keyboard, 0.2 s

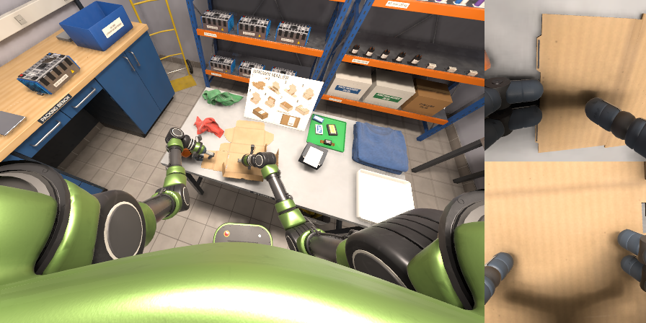R 50 851 424, 8 92 38, 99 -3 -12, 90, tips 0 -54 145, 12 52 147, -12 55 145. L -216 865 454, 23 97 -3, 97 -23 -12, 32, tips 0 24 129, 12 -25 131, -12 -25 131. Base. Camera 872, 0 89 45, 100 0 0

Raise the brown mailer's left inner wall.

R> x2 L> d6 r16 s1 l1 x2
